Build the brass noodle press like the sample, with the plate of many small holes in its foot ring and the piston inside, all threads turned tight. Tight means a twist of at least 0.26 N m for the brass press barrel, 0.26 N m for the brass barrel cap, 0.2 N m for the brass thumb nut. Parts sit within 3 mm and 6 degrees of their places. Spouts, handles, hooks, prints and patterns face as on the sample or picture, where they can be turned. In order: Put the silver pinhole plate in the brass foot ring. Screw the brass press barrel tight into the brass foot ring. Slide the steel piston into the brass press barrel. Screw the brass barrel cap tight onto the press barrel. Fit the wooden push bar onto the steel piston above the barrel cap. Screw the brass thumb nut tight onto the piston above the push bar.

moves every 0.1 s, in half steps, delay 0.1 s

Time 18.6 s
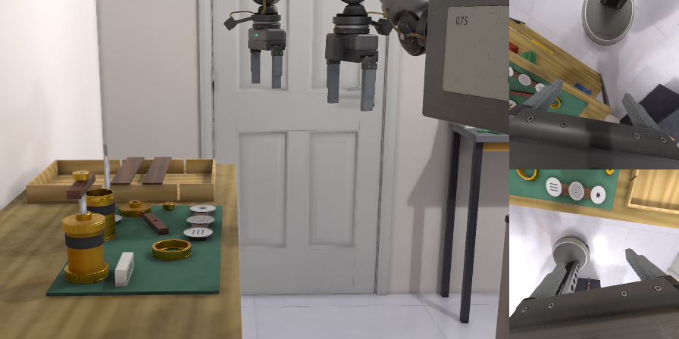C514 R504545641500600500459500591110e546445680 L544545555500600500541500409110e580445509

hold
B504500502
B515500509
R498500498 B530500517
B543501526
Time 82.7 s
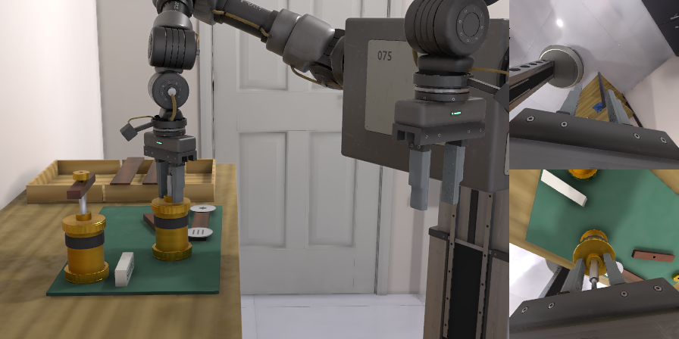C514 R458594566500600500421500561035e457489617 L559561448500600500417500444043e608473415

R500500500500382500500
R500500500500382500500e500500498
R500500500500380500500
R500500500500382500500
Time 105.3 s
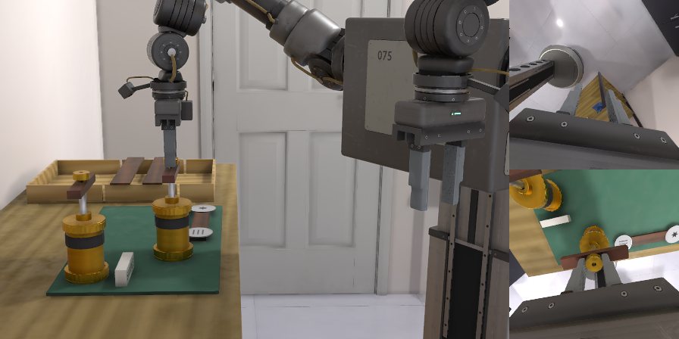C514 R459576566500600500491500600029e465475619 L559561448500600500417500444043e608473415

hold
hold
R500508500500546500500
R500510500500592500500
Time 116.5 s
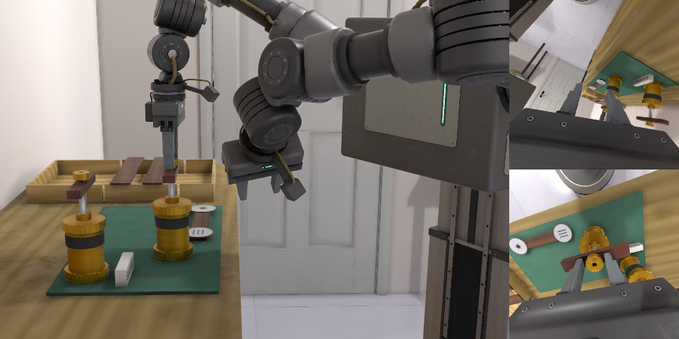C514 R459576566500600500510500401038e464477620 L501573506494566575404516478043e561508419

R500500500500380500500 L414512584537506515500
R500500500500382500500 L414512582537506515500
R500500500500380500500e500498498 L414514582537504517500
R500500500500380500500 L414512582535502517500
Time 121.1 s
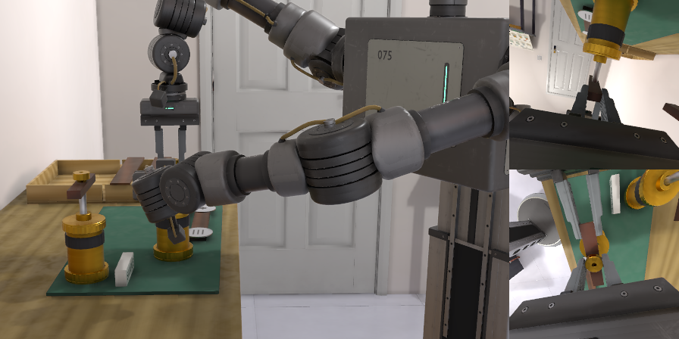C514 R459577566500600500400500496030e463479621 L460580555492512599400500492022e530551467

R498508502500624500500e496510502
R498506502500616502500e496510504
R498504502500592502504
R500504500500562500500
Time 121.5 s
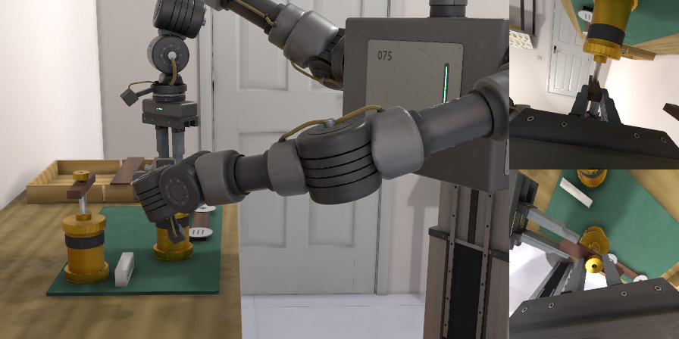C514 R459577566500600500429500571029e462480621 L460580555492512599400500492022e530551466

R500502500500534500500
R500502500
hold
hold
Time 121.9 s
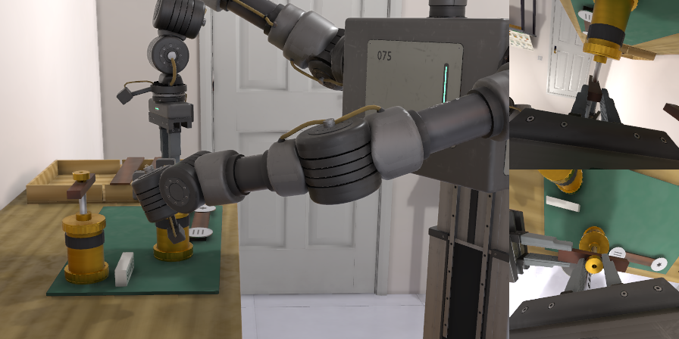C514 R459577566500600500451500587029e462480621 L460580555492512599400500492022e530551466

hold
hold
R500502500500504500517 L498500500500496500519
hold
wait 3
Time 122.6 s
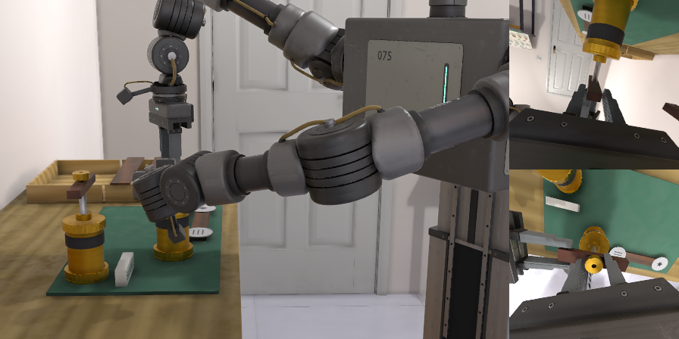C514 R459577566500600500452501587044e462480621 L460579555491512599400500491039e531551466

hold
R500496500500498500500 L500500496
R500488500500496500500 L501498486
R500470500500490500500 L504496470
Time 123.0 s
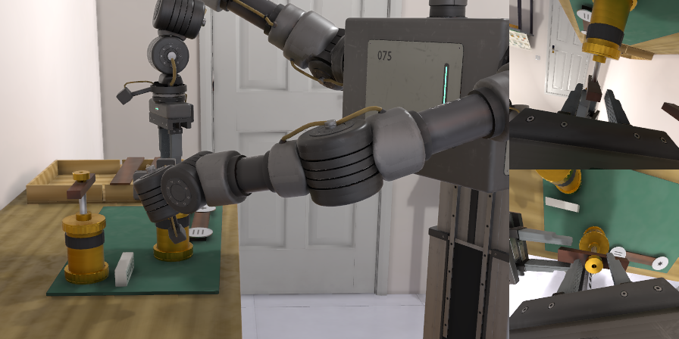C514 R458577566500600500451500587046e463480621 L460580554490512599400500490041e531551465

R502448498500484500500 L506492450
R502428498500478500500 L507490428
R502412498500474500500 L510488415
R502412498500474500500e533460512 L510490413
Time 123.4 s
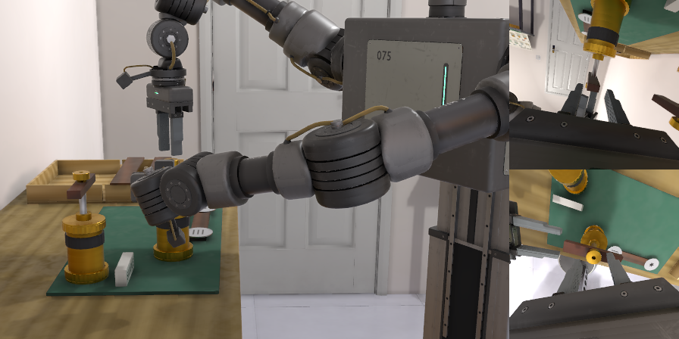C514 R458568566500600500443501582046e466475623 L460578545490512599401500490041e533550459

R500420500500476500500e529466508 L510492422
R500440500500480500500e524472504 L506494440
R500460500500486500500e518480501 L503494460
R500478500502492500500e508490499 L502496478
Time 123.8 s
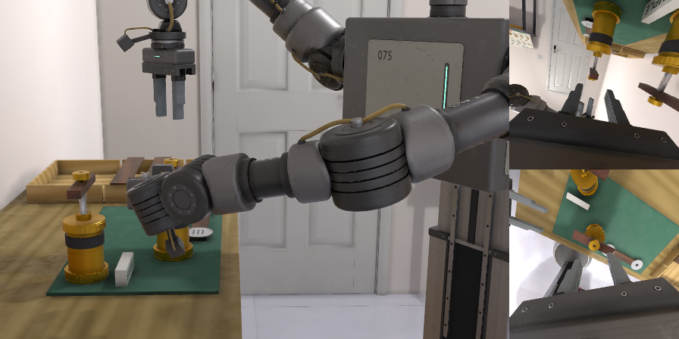C514 R459551566500600499430501571046e473467626 L462576529490512599401500490041e537548449

Re502496498
R500498500500500500500
hold
hold
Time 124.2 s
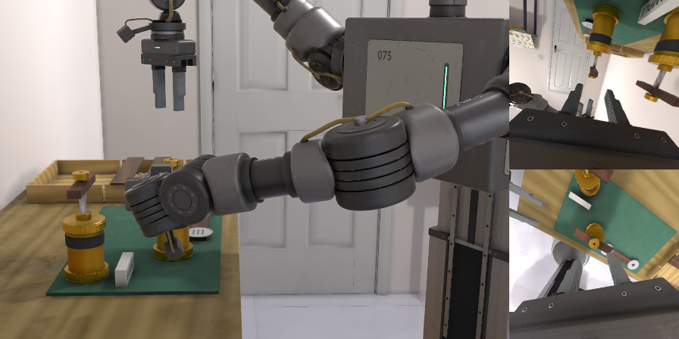C514 R459548566500600500427500568046e474466625 L462576526490512599400500490041e538548447

hold
hold
hold
hold
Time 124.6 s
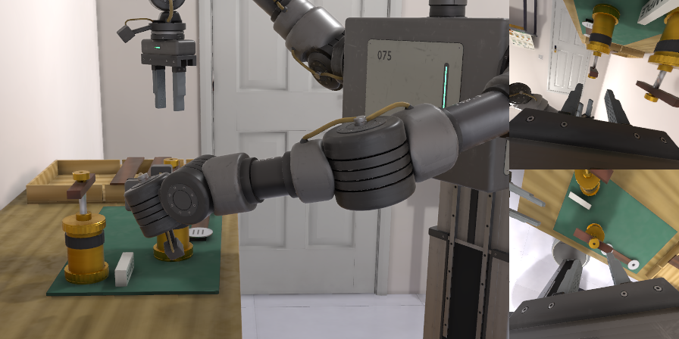C514 R459548566500600500427501569046e474466626 L462576527490512599400500490041e538548447

hold
hold
R500500500
hold
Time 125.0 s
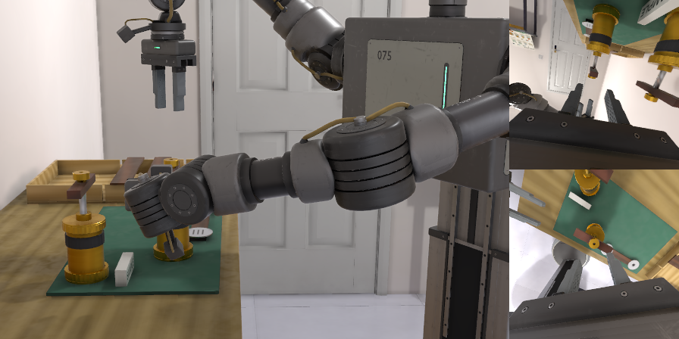C514 R459548566500600500427501569046e474466626 L462576527490512599400500490041e538548447

done
